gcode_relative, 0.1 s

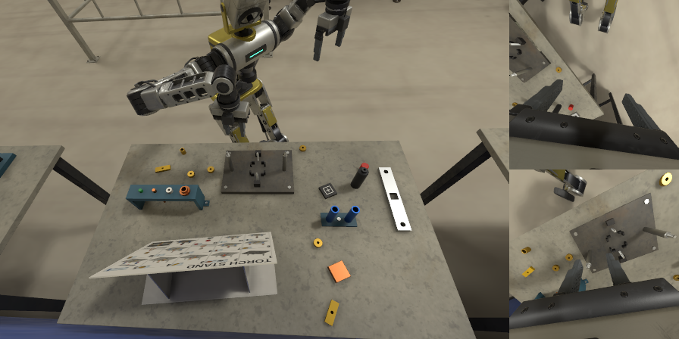R 347 -320 203, 0 0 -100, 82 57 0, 44. L 391 90 335, 0 0 -100, 0 100 0, 110. Base. Camera 824 -607 800, -44 32 -84, 67 74 -7

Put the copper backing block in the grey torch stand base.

T1 G91 G1 X-0.4 Y-0.3 Z0.2
M100 (base) 16.2 -0.6 -1.8
